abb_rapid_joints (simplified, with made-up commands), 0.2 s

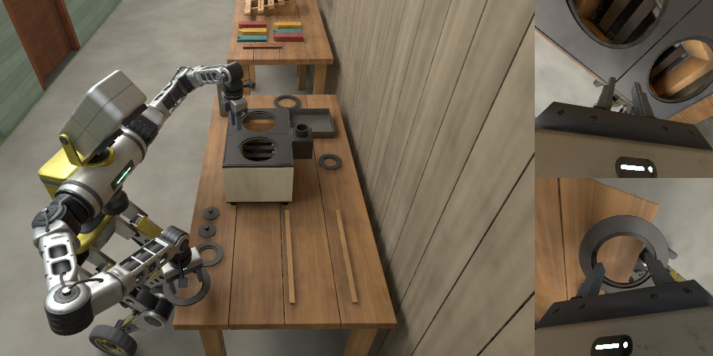R joints 103 47 -110 123 -89 76 -61, 357 -165 64, 0 0 -100, -71 -71 0, 71. L joints 147 81 -118 110 -73 113 -103, 331 398 256, 0 0 -100, 74 -68 1, 30. Torso joints 226. Base. Camera 763 -694 1065, -20 71 -68, 96 27 -1
T_ROB_R: MoveAbsJ [102.8,47.3,-110.4,123.3,-88.7,76.4,-60.8], v10, fine, tool0;
T_ROB_R: g_MoveTo 70.7;
T_ROB_L: MoveAbsJ [146.5,81.3,-118.5,109.7,-72.5,112.7,-102.6], v10, fine, tool0;
T_ROB_L: g_MoveTo 29.6;
Set_torso [226.2];
Set_base [0.0,0.0,0.0];

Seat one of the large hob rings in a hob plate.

T_ROB_R: MoveAbsJ [103.0,47.4,-110.3,123.4,-88.5,76.6,-60.8], v50, fine, tool0;
T_ROB_R: g_MoveTo 74.5;
T_ROB_L: MoveAbsJ [146.6,81.4,-118.5,109.8,-72.6,112.7,-102.6], v60, fine, tool0;
Set_base [0.0,0.0,-1.3];
